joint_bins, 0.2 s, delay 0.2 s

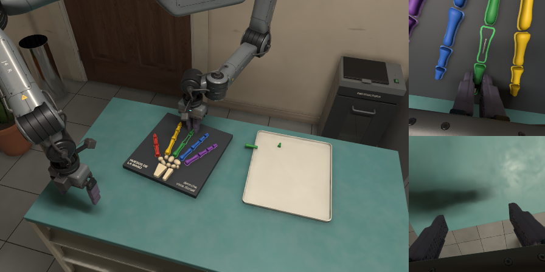R joints 55 85 -95 101 -51 -10 147, 301 -523 94, 0 0 -100, 70 72 0, 94. L joints -4 -1 -58 93 -66 -94 -108, 139 -93 33, 0 0 -100, -79 -62 0, 14. Torso joints 574. Base. Camera 948 -439 892, -63 30 -72, 43 90 0

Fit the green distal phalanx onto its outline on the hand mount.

128 128 128 128 128 128 128 255 126 127 130 129 127 126 127 64 128 128 128 128
